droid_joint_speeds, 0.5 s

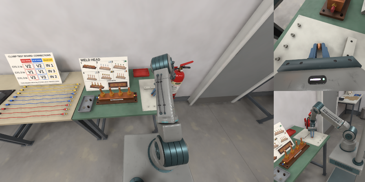R joints -4 55 -31 93 50 87 11, 517 -25 17, -34 62 -71, 88 48 0, 15. Torso joints 496. Base. Head -2 50. Camera 1 147 678, 65 -3 -76, -4 -100 0

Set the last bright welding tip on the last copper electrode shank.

[-0.09, -0.10, -0.09, 0.08, 0.00, -0.09, 0.04, 1.00, 0.001, 0.000, 0.000, 0.000, 0.00, 0.00]
